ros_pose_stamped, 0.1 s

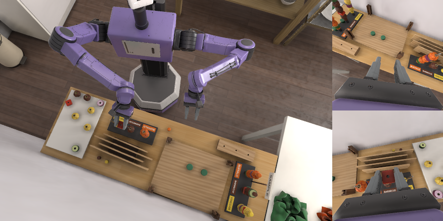R 556 -48 229, 65 -15 -74, -22 -97 0, 37. L 473 301 249, 67 0 -74, 0 -100 0, 39. Base. Camera 701 207 1303, -23 -3 -97, -12 99 0
right_pose: {position: {x: 0.5560, y: -0.0477, z: 0.2285}, orientation: {x: 0.928, y: -0.105, z: 0.356, w: 0.042}}
right_gripper: {position: 0.0368}
left_pose: {position: {x: 0.4726, y: 0.3014, z: 0.2492}, orientation: {x: -0.933, y: -0.001, z: -0.360, w: 0.000}}
left_gripper: {position: 0.0386}
base: {forward: 0.0000, left: 0.0000, turn_left: 0.000}

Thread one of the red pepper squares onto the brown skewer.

right_pose: {position: {x: 0.5513, y: -0.0250, z: 0.2216}, orientation: {x: 0.928, y: -0.101, z: 0.356, w: 0.039}}
right_gripper: {position: 0.0353}
left_pose: {position: {x: 0.4728, y: 0.3010, z: 0.2492}, orientation: {x: -0.933, y: 0.000, z: -0.360, w: 0.000}}
